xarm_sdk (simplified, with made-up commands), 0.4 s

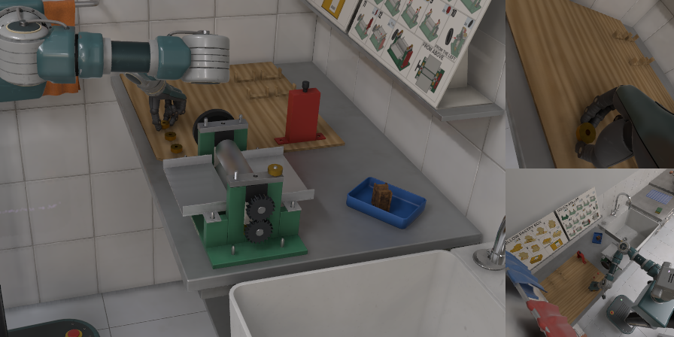R 410 152 873, 0 0 -100, 80 60 0, 25, tips 15 25 124, 24 64 126, 6 66 125, -10 41 66, -21 39 60. Base. Camera -19 -1477 1739, 33 79 -51, 93 -36 6
arm.set_servo_cartesian([409.9, 152.0, 872.8, -180.0, -0.3, 127.0])
arm.set_gripper_position(223)
arm.move_thumb(15.1, 25.0, 124.5)
arm.move_index(24.2, 64.0, 125.5)
arm.move_middle(6.4, 66.3, 125.4)
arm.move_ring(-10.0, 40.5, 65.9)
arm.move_little(-21.5, 38.7, 59.6)
base.move(0.0, 0.0, 0.0)

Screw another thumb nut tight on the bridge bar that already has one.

arm.set_servo_cartesian([410.2, 151.7, 875.5, -180.0, -0.3, 127.0])
arm.set_gripper_position(69)
arm.move_thumb(15.4, 39.0, 121.2)
arm.move_index(22.6, 59.4, 123.2)
arm.move_middle(6.4, 59.3, 123.4)
arm.move_ring(-10.0, 40.6, 61.8)
arm.move_little(-20.5, 39.9, 56.4)
base.move(0.0, 0.1, 0.0)
